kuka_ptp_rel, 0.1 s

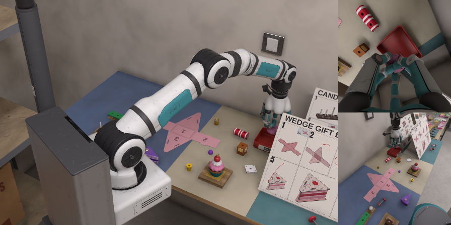R joints 0 62 55 0 63 73, 767 -3 112, -1 0 -100, 29 -96 -1, 52, tips 0 -26 153, 6 0 136, 22 30 150, -23 32 151, -6 0 136. Torso joints 738. Base. Camera -401 -798 1190, 50 62 -60, 78 -62 1

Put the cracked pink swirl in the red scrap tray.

PTP_REL {A1 0.14, A2 2.22, A3 -2.33, A4 -0.09, A5 0.09, A6 -1.26}
GRIP(36.9)
